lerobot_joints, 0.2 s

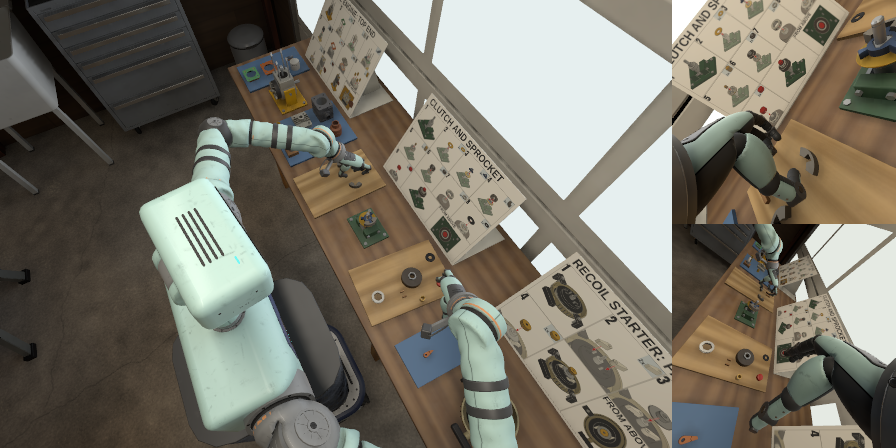R joints 60 61 -38 120 111 -86 31, 416 -120 1129, 0 0 -100, 47 88 0, 81, tips 13 -10 103, 18 89 104, 3 90 105. L joints 23 81 -37 103 83 -45 23, 459 392 942, 0 0 -100, -95 32 0, 29, tips 12 -11 91, 13 -68 91, 5 -37 62. Torso joints 329. Base. Camera 141 -257 1950, 16 45 -88, 90 -44 -6
{"right_j1.pos": 59.8, "right_j2.pos": 60.5, "right_j3.pos": -38.0, "right_j4.pos": 120.4, "right_j5.pos": 110.6, "right_j6.pos": -85.9, "right_j7.pos": 30.8, "right_grip.pos": 100, "right_thumb_x.pos": 12.7, "right_thumb_y.pos": -10.4, "right_thumb_z.pos": 103.3, "right_index_x.pos": 17.8, "right_index_y.pos": 89.0, "right_index_z.pos": 104.3, "right_middle_x.pos": 3.4, "right_middle_y.pos": 89.6, "right_middle_z.pos": 105.3, "left_j1.pos": 22.7, "left_j2.pos": 80.5, "left_j3.pos": -36.5, "left_j4.pos": 103.1, "left_j5.pos": 82.6, "left_j6.pos": -44.8, "left_j7.pos": 22.8, "left_grip.pos": 36, "left_thumb_x.pos": 12.1, "left_thumb_y.pos": -10.9, "left_thumb_z.pos": 91.3, "left_index_x.pos": 12.9, "left_index_y.pos": -68.3, "left_index_z.pos": 91.3, "left_middle_x.pos": 5.4, "left_middle_y.pos": -36.5, "left_middle_z.pos": 62.2, "t1.pos": 329.3, "forward.pos": 0.0, "left.pos": 0.0, "turn_left.pos": 0.0}

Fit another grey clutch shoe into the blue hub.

{"right_j1.pos": 59.8, "right_j2.pos": 60.5, "right_j3.pos": -38.0, "right_j4.pos": 120.4, "right_j5.pos": 110.6, "right_j6.pos": -85.9, "right_j7.pos": 30.9, "right_grip.pos": 100, "right_thumb_x.pos": 12.6, "right_thumb_y.pos": -10.3, "right_thumb_z.pos": 103.3, "right_index_x.pos": 17.8, "right_index_y.pos": 89.0, "right_index_z.pos": 104.3, "right_middle_x.pos": 3.4, "right_middle_y.pos": 89.6, "right_middle_z.pos": 105.3, "left_j1.pos": 23.5, "left_j2.pos": 80.2, "left_j3.pos": -36.9, "left_j4.pos": 101.1, "left_j5.pos": 90.2, "left_j6.pos": -44.1, "left_j7.pos": 10.1, "left_grip.pos": 37, "left_thumb_x.pos": 13.2, "left_thumb_y.pos": -9.9, "left_thumb_z.pos": 90.3, "left_index_x.pos": 12.4, "left_index_y.pos": -68.7, "left_index_z.pos": 91.1, "left_middle_x.pos": 5.4, "left_middle_y.pos": -36.6, "left_middle_z.pos": 62.3, "t1.pos": 329.3, "forward.pos": -0.1, "left.pos": 0.1, "turn_left.pos": 0.0}
